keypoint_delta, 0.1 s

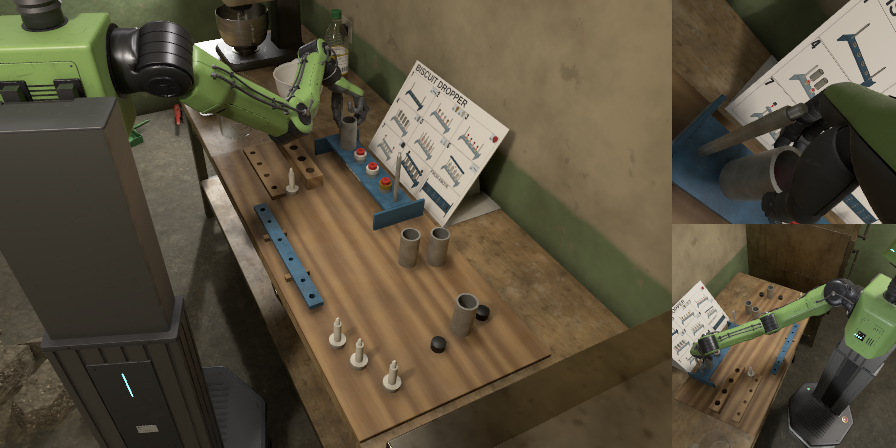R 37 817 1358, 2 96 -27, 88 11 46, 39, tips 15 22 124, 23 76 125, 6 76 125, -10 41 62. Base. Camera 969, 0 66 75, 100 0 0

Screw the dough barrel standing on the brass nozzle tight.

R517497479475506564459504513t502518496i499489498m500489498r500500497 B500500500
